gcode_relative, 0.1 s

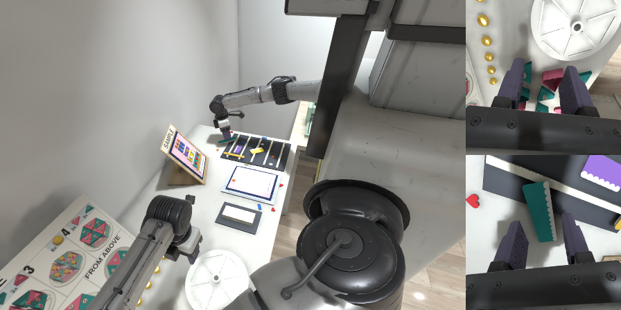R 548 -476 49, -18 -2 -98, -56 82 9, 44. L 354 193 184, 0 0 -100, -100 -6 0, 44. Base. Camera 111 383 763, 32 -67 -67, -92 -40 -4

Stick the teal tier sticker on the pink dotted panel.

T1 G91 G1 X0.7 Y1.0 Z-8.0
